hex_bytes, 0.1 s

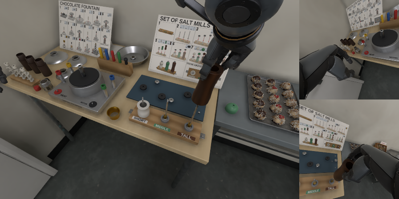R 159 219 293, -8 99 12, 79 -1 62, 42, tips 17 16 124, 26 75 125, 6 75 125, -14 42 57. L -452 287 312, -2 100 1, 47 2 -88, 10, tips 16 -28 123, 25 -65 125, 6 -43 74, -13 -40 67. Base. Head 0 49. Camera 1392, 0 75 66, 100 0 0

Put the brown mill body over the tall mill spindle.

7E07FE8D7800800800B5A800800800800800800800800800800800800800800800800800800E46800800800800800800800800800800800800800800800800800
